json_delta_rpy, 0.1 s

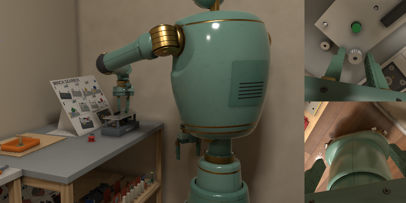R 282 -39 683, 0 0 -100, 0 -100 0, 110. L 554 195 901, 0 0 -100, 31 95 0, 34. Base. Camera -1004 871 1202, 87 -47 -15, -48 -88 0

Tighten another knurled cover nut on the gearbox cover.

{"left": {"position": {"x": -0.3, "y": -0.4, "z": -0.2}, "rotation": {"roll": 0.1, "pitch": 0.0, "yaw": 12.8}}}
